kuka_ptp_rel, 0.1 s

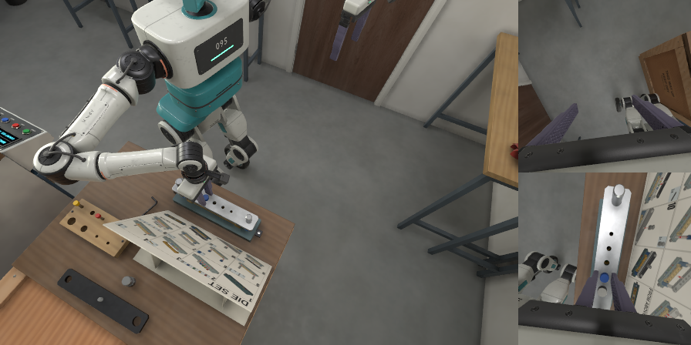R joints 70 76 -73 125 -94 91 36, 351 -324 104, -1 1 -100, 22 -97 -1, 30. L joints -21 131 37 99 -51 93 -150, 407 330 346, 0 0 -100, 0 -100 0, 128. Torso joints 329. Base. Camera 686 -488 910, -28 38 -88, 76 64 4

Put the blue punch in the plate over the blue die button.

R: GRIP(35.3)
